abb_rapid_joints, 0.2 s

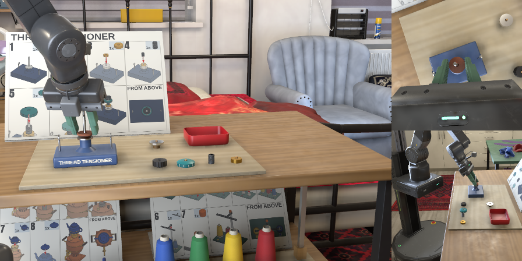R joints -5 30 107 36 14 132, 526 21 81, 50 19 -85, 35 -94 0, 32. Torso joints 416. Camera -282 -607 328, 88 40 -24, 42 -91 0
MoveAbsJ [-5.2,29.7,107.3,35.8,14.2,131.9], vmax, fine, tool0;
g_MoveTo 32.2;
Set_torso [415.8];

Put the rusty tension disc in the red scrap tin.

MoveAbsJ [-5.5,27.6,107.4,31.1,15.8,136.9], vmax, fine, tool0;
g_MoveTo 0.9;
